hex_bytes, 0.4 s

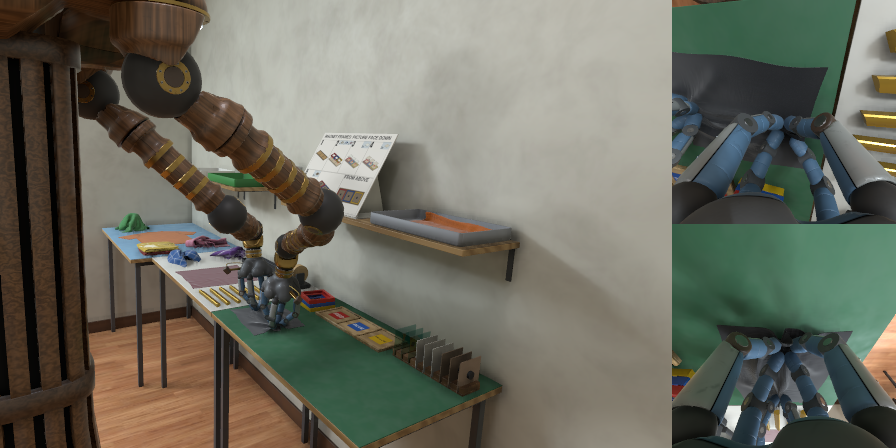R -172 606 1467, -12 98 17, -98 -15 16, 13, tips 0 -19 178, 22 3 178, 0 13 179, -12 0 179. L -262 606 1611, 12 98 -17, -98 14 16, 8, tips 0 14 178, 15 0 179, 0 -14 179, -29 -3 177. Base. Camera 627, 1 17 98, 100 -5 0

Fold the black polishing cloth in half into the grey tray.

8077F3808800800800FFF8007FC80C8008008008017A18148648038097F9807800800800800FFF8007C57FE7C17FD80880484B818800800800800800800
